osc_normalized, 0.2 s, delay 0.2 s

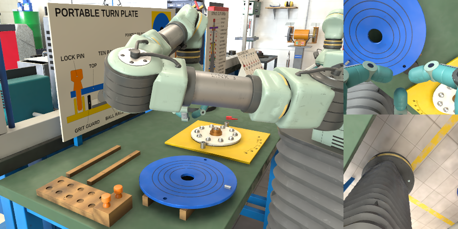R 341 -312 170, 0 0 -100, -83 -56 0, 142, tips 0 -109 127, 96 55 128, -96 55 129. L 338 325 169, 0 -1 -100, 96 28 0, 24, tips 0 20 132, 17 -10 132, -17 -10 133. Base. Camera -267 765 424, 80 -51 -31, -54 -84 1

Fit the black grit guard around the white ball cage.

[0.001, -0.005, -0.002, 0.000, 0.000, 0.000, -1.00, 0.000, 0.000, 0.000, 0.000, 0.000, 0.000, 0.000, 0.000, 0.000, 0.001, -0.005, 0.001, 0.000, 0.000, 0.000, 0.67, 0.000, 0.000, 0.000, 0.000, 0.000, 0.000, 0.000, 0.000, 0.000, 0.042, -0.124, 0.154]
